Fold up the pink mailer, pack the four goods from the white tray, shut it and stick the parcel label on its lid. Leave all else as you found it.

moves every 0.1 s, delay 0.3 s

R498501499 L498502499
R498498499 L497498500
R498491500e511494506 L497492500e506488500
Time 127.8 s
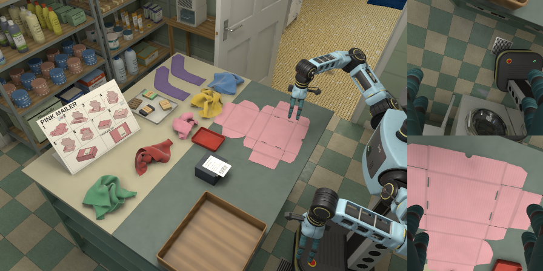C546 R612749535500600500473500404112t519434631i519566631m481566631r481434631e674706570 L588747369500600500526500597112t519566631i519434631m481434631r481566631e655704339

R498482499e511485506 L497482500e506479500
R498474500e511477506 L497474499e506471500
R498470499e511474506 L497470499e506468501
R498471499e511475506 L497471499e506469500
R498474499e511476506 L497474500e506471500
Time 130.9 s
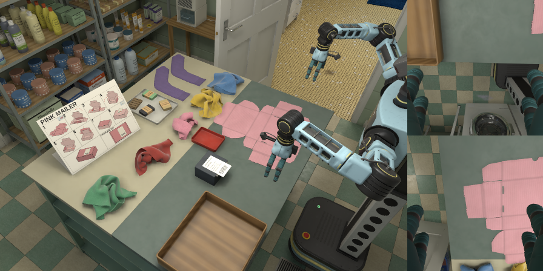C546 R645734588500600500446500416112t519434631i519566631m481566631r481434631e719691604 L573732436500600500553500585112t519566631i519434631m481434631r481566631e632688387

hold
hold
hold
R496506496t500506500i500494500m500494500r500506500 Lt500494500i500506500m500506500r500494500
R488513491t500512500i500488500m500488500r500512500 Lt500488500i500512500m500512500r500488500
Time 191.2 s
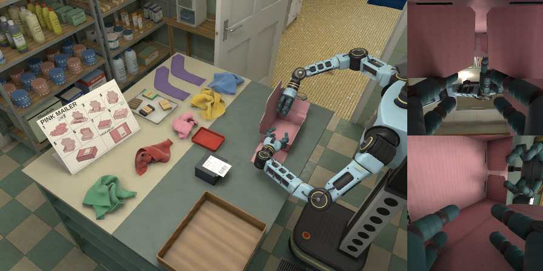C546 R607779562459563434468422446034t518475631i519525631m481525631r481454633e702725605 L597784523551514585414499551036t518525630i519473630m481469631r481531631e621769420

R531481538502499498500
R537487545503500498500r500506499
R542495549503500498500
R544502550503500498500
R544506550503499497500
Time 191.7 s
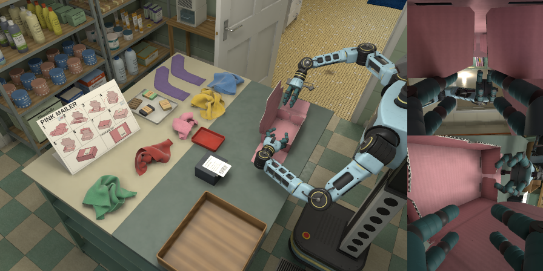C546 R617768572460564435467424444034t518475631i519525631m481525631r481473632e714720608 L597784523551514585414499551036t518525630i519473630m481469631r481531631e621769421

R544510549503499497500
R543514548503499497500
R539520543503500497500
R529527533
R518531521502499498500
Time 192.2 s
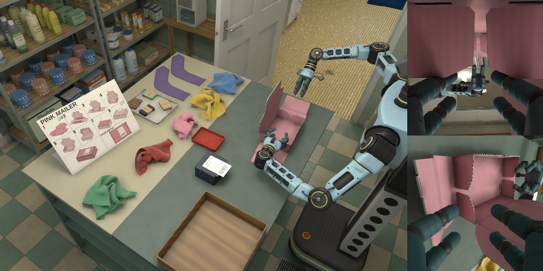C546 R636770593462568438465427441034t518475631i519525631m481525631r481474631e730720609 L597784523551514585414499551036t518525630i519473630m481469631r481531631e621769421

R508530511502499498500e498503500
R503523505
R500513502
hold
hold
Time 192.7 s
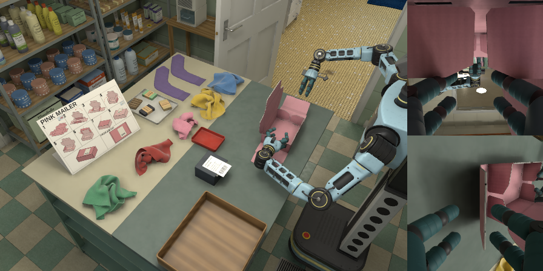C546 R645782602464571439464429439034t518475631i519525631m481525631r481474631e732722609 L597784523551514585414499551036t518525630i519473630m481469631r481531631e621769421

R498501499
hold
R498501499
R496506501
R493512502
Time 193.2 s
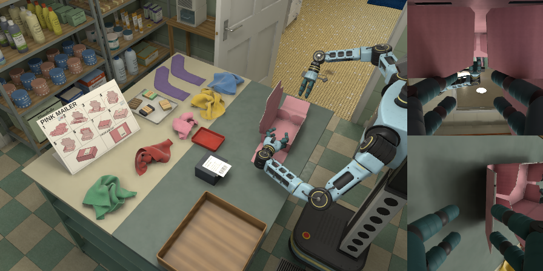C546 R645783602464571440464430439034t518475631i519525631m481525631r481474631e732722609 L597784523551514585414499551037t518525630i519473630m481469631r481531631e621768421

R489518502501499500500
R488522502500498500500
R485525494494498503500
R483527483486499508500
R479518470481500511500
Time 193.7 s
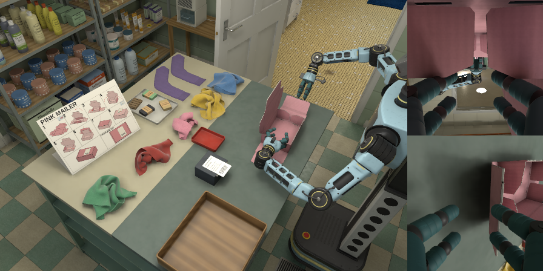C546 R642787603464571439465430438034t518475631i519525631m481525631r481474631e728723609 L597784523551514585414499551037t518525630i519473630m481469631r481531631e621768421

R476505462479501512500
R475493458482501511500
R475488459485501509500
R477488461489500506500
R478492464492500504500
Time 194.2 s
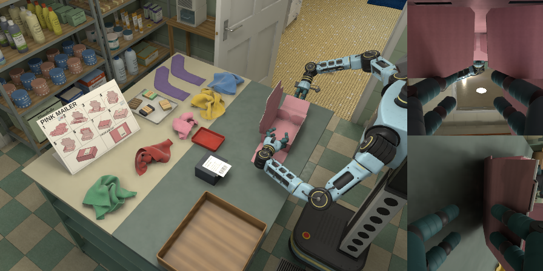C546 R634793591457550424475413457034t518475631i519525631m481525631r481474631e721732608 L597784523551515585414499551037t518525630i519473630m481469631r481531631e621768421

R480496467494500503500
R482500470495500503500
R485502475
R488503481501500499500
R491504485512500493500e492485503
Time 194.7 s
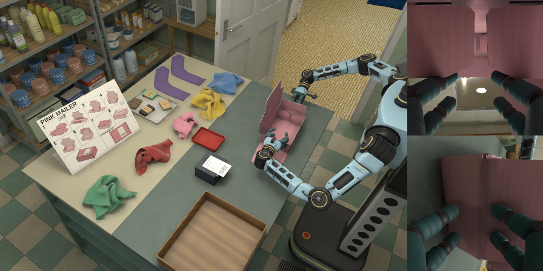C546 R626789576454537419482407468034t518475631i519525631m481526631r481474631e718736606 L597784523551514585414499551037t518525630i519473630m481469631r481531631e621768421

R492505487523500486500e489468506
R492505488533500481500e481457505
R492506488537500478500e473450501
R493506490538500478500m500499500
R494506493536500480500i500498500
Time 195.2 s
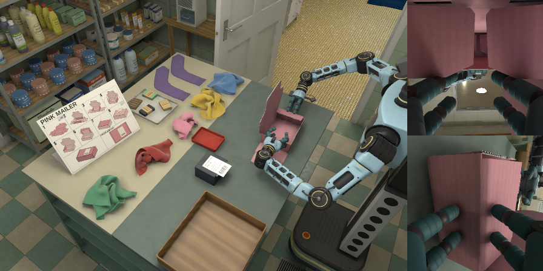C546 R623790570459556428472417452035t518475631i519526631m481527631r481474631e714729607 L597784523551515585414499551037t518526631i519473630m481469631r481531631e621769421

R494507494535500480500m500498500
R494507494534500480500
R494508496533500482500i500498500m500498500
R495509497530501484500
R496509498524501487500
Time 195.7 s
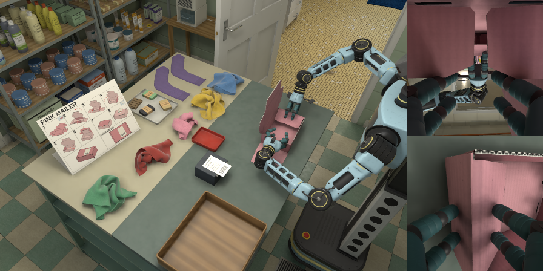C546 R621794567484594470454466418036t518474631i519526631m481526631r481474631e697709602 L597784523551514585414499551037t518526631i519473630m481469631r481531631e621769421

R497508499519501489500m500498500r500502500
R498506500513500493500i500498499
R498504501t500501499
hold
Rt500502499m500499499r500502499
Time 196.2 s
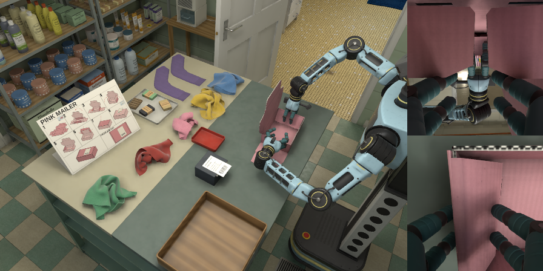C546 R620796566499600498450498413035t518474631i519525631m481525631r481474631e682702591 L597784523551514585414499551037t518526631i519473630m481469631r481531631e621769421

Rr500503499
hold
R499502502t500507499i500489498m500488497r500513497
R500502503t500517495i500474491m500473490r500527490
R500502503t500525489i500462480m500462480r500539480
R499501502t500523490i500470483m500470484r500537480
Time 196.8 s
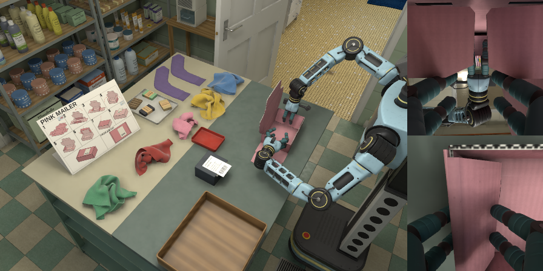C546 R620796566500600500451500413034t518474630i519525630m481525630r481474631e680701589 L597784523551514585414499551037t518526631i519473630m481469631r481531631e621769421

R499501502499500500500i500477487m500477488r500534481e504503504
R500500502498500501500t500513494i500485492m500485492r500527484e507504507
R501500503496500502500
R502500504494500503500i500484491
R502500504492500504500i500483490m500483490
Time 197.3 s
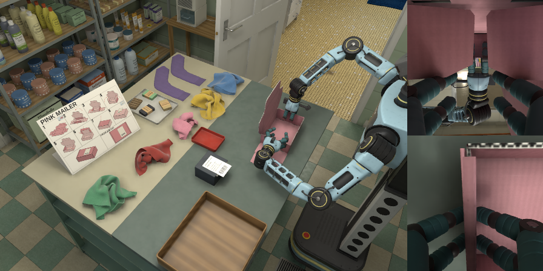C546 R621797568500600500450500413003t518487627i519506625m481506625r481487628e682702591 L597784523551514585414499552039t518527631i519472630m481469631r481531631e621769421

R502499504490500506500
R502499504488500507500i500482489
R502499504487500507500i500481489 L501508500
R502499504488499507500t500511495m500480489r500525485
R501499504490499506500i500480488
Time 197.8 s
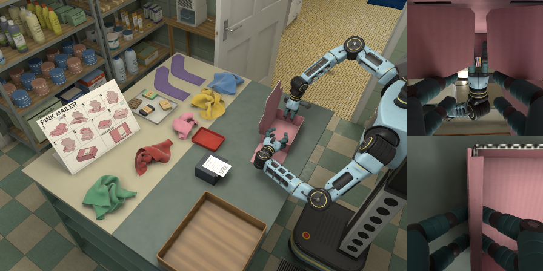C546 R621797568494599490450488414004t518488626i519508626m481508626r481488627e688705596 L597784523551514585414499551038t518527631i519473630m481469631r481531631e621769421

R501499503493500504500i500479487m500479487
R501500503496500502500m500478487r500524486
Ri500478486
Rr500523486
hold
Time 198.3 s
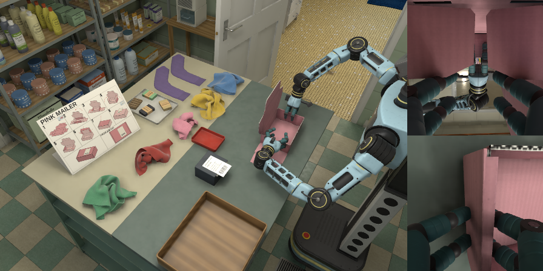C546 R621797569486596476452472417004t518489626i519510627m481510627r481489627e694708601 L597784523551514585414499551038t518527631i519473630m481469631r481531631e621769421

hold
R501501501506500496500t500507497i500481489m500481489r500520489
R500502501513500492500t500504499i500486492m500486492r500515492
R500503500519500488500t500501500i500489494m500489495r500511495
R499504499522499487500t500499500i500492496m500492496r500508496
R499505500521499488500t500499501i500494497m500495498r500507497e467493473
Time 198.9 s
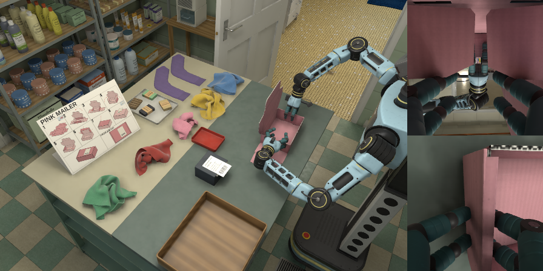C546 R621797569490598483451481415005t518489627i519510627m481510627r481489627e691707599 L597784523551514585414499551039t518528631i519473630m481469631r481531631e621769421

R499506500519500489500t500499501i500496499m500497499r500506498e472502477
R500507500516500491500t500499501i500498499m500499500r500505498
R500507501513500493500t500499500i500499500m500499500r500504498
R500506501t500499500i500498499m500497498
Rt500499500m500497498
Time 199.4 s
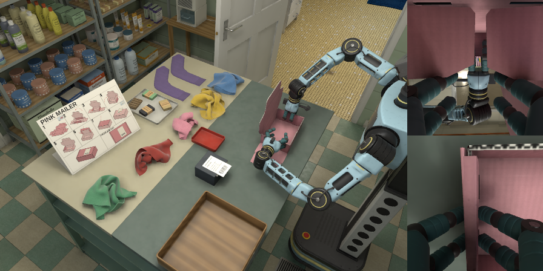C546 R621798568506599510450512414007t518486628i519510627m481510627r481488627e679704589 L597784523551514585414499552039t518528631i519473630m481469631r481531631e621769421

R501502501t500499500i500498499m500497499r500504499
R501502501501500499500i500499500m500498500r500504499
Rt500499500
Rr500503499
Rt500505500i500493499m500493499r500509498
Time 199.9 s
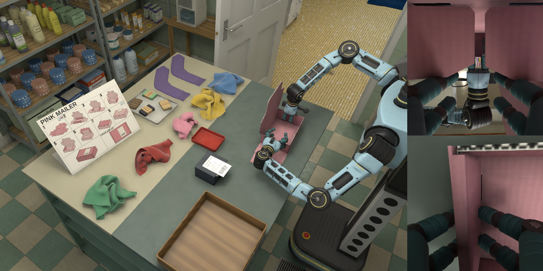C546 R621799568508599515451517415009t518485628i519510627m481510627r481488627e676704586 L597784523551514585414499552038t518528631i519474630m481469631r481531631e621769421

Rm500493498
Rm500493498
Rt500502500i500496499m500495499r500507498
Rt500498501i500501501m500501501r500501500
Rt500494502i500508503m500508503r500495502
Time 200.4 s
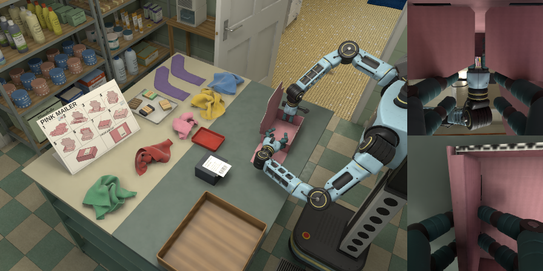C546 R621799568509598516451518415006t518487629i519510628m481510628r481488629e676704586 L597784523551514585414499552038t518528631i519474630m481469631r481531631e621769421

Rt500493502i500510503m500510503r500493502
Ri500509502m500509502r500493502
Ri500505501m500505501
Ri500502500m500502500
Rr500499500
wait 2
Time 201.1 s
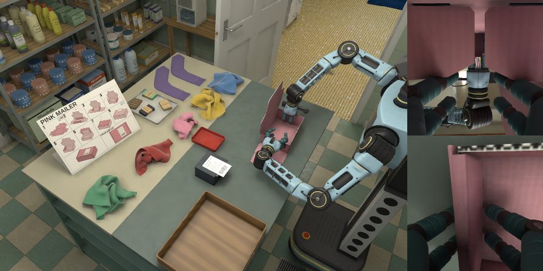C546 R621800569509598516451518415023t518480631i519520631m481520631r481480631e676705586 L597784523551514585414499552038t518528631i519474630m481469631r481531631e621769421

R501484501491500505500 L502505499
R501468502484500509500 L502503499
R502456503481500511500
R502456503481500511500t500505500i500495500m500495500r500505500
R504466505479500512500i500491500m500491500
R505477507474499514500t500505500i500496500m500496500
R505490508471499516500t500505500i500496500m500496500r500505500
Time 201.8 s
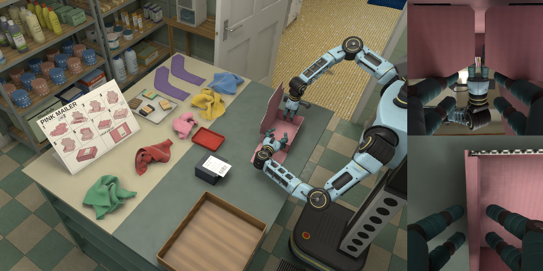C546 R621790569500600500450500413023t518480631i519520631m481520631r481480631e687701595 L597784523551514585414500552039t518529631i519474630m481469631r481531631e621769421

R504499507472500516500t500504500i500497500m500497500r500505500
R503506505480501512500t500502499i500497499m500497499r500503499
R502509503t500508497i500487495m500488495r500512495
R500510500t500502499i500497499m500497499r500504499
R499511498t500506498i500491497m500491497r500509497
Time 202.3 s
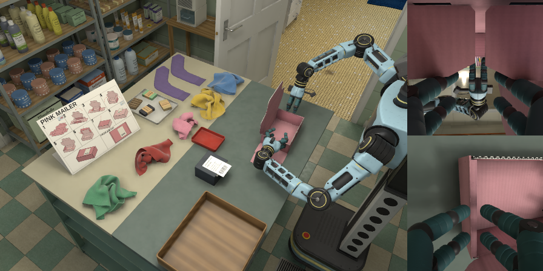C546 R622783571480591465455460420008t518488631i519512631m481512631r481488631e705709605 L597784523551514585414499552039t518529631i519474630m481469631r481531631e621769421

R500512498t500496501i500505502m500505502r500496502
R501512498t500501500i500498499m500498499r500502499
R501511499t500497502i500504502m500504502r500496502
R501512499i500504502
R500512499t500498501i500504503m500504503
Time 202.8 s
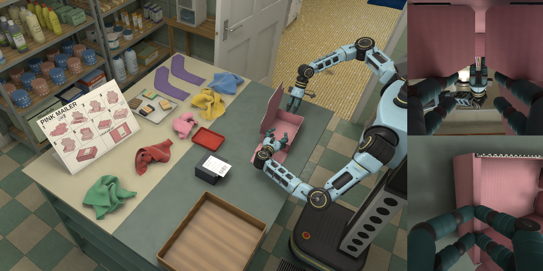C546 R622787571477588460456453423000t518491630i519507629m481508629r481492630e706712606 L597784523551514585414499552039t518529631i519474630m481469631r481531631e621769421

R500512499i500504503
Ri500503503
R500510499i500503503
R500503498m500501502
R500494498i500502503m500501502
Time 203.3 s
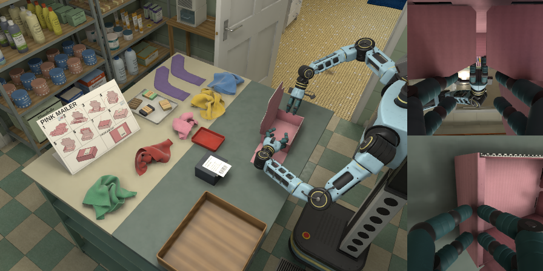C546 R622787571476588459456452424005t518489631i519511630m481511630r481490631e706713606 L597784523551514585414499552041t518530631i519473630m481469631r481531631e621769421

R499486498
R499480498
R500481498i500499500m500499500
Ri500498498m500499499
hold
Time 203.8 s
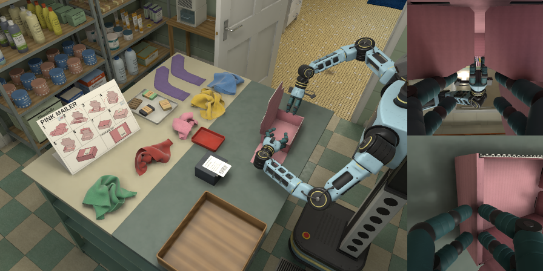C546 R622785571477588459456453424007t518489631i519513633m481512632r481489631e706711606 L597784523551514585414500552041t518529631i519472631m481469631r481531631e621769421

Rm500499499
hold
hold
hold
hold
R501500499
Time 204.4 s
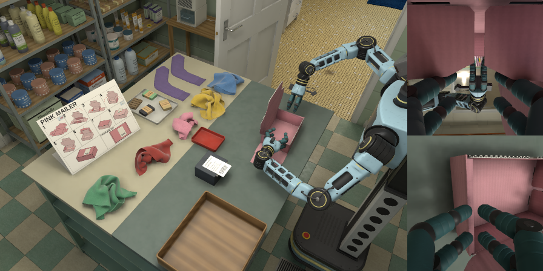C546 R622781571477588460456453423005t518489631i519511631m481511631r481489631e707710606 L597784523551514585414500552041t518529631i519472631m481469631r481531631e621769421

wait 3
R493500487505500497500t500494500i500506500m500506500r500494500
R485500473510500494500t500482500i500518500m500518500r500482500e465483485
R477503459516499491500t500475500i500525500m500525500r500475500e445478473
R473510454519500489500e436478462
R478526460521500488500
R485542472521500489500
